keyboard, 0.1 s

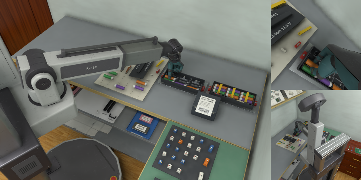R 183 996 1031, -17 92 -35, 45 39 80, 1, tips 15 31 122, 16 62 122, 7 32 70, -8 29 65, -17 31 57. Base. Camera 1030, -2 73 68, 100 2 0

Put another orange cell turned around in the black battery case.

> s1 z4
